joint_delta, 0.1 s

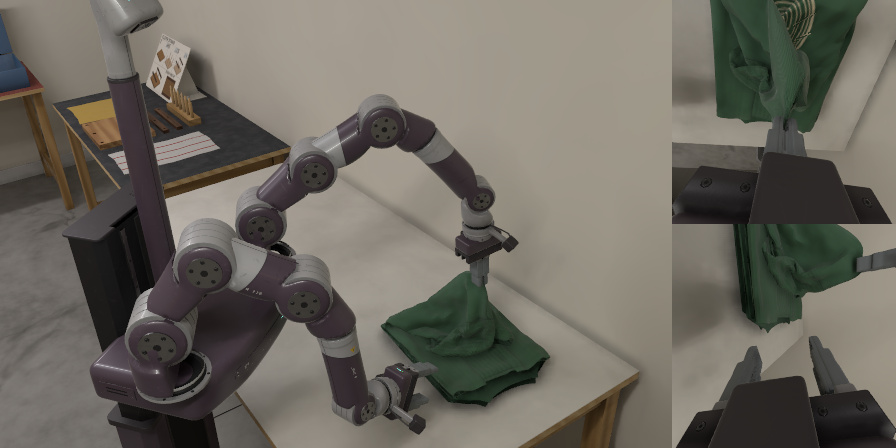R joints -24 36 70 66 -43 -60 -85, 431 118 154, 40 82 -42, 18 38 91, 60. L joints 25 48 0 91 0 36 113, 494 394 242, 6 3 -100, 66 75 7, 4. Torso joints 838. Base. Camera 664 -891 1137, -32 80 -50, 94 34 -6

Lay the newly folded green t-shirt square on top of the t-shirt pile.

L482494514522498464521497 B500500500
